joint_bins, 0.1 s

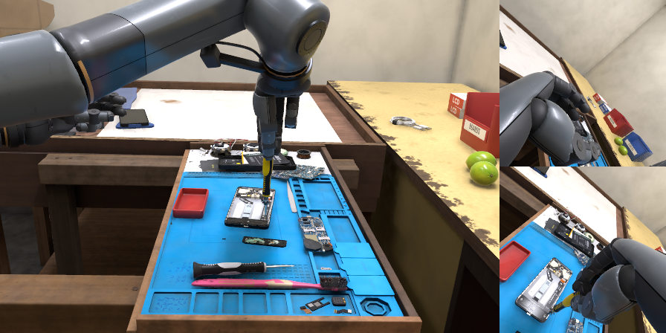R joints 66 31 -25 51 77 -78 -45, 746 -163 135, 4 6 -100, 45 89 7, 3, tips 17 35 123, 24 56 125, 6 54 124, -14 43 56. L joints 121 15 -127 114 -145 100 60, 549 23 159, 89 -45 -2, -45 -89 -5, 43, tips 17 -17 124, 26 -76 125, 6 -76 125, -13 -40 67. Torso joints 496. Camera 451 -746 353, 39 85 -36, 91 -40 3

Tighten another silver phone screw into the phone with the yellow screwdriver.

128 128 128 128 128 128 128 0 128 128 128 128 128 128 128 128 128 128 128 128 128 128 128 128 128 128 128 114 128 128 128 128 128 128 128 128 128 128 128 128 128
